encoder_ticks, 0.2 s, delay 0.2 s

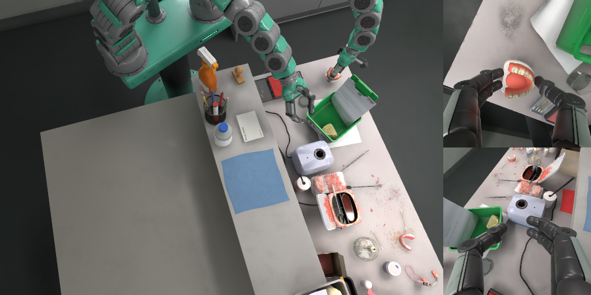R joints -8 9 -31 20 30 7 127, 719 151 192, 75 5 -66, 4 -100 -4, 31, tips 0 -25 146, 12 23 146, -12 24 146. L joints 27 16 0 18 11 21 72, 632 447 53, 2 -17 -98, 23 -96 17, 50, tips 0 37 145, 12 -29 147, -12 -32 147. Camera 872 -353 1209, -23 18 -96, 61 79 1
1957,2152,1699,2276,2391,2133,3498,31,0,-25,146,12,23,146,-12,24,146,2357,2228,2043,2255,2174,2290,2864,50,0,37,145,12,-29,147,-12,-32,147

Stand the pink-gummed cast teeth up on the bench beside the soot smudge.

1957,2152,1699,2275,2391,2133,3497,31,0,-24,146,12,23,146,-12,24,146,2359,2237,2046,2256,2171,2277,2854,36,0,24,143,12,-19,144,-12,-20,144
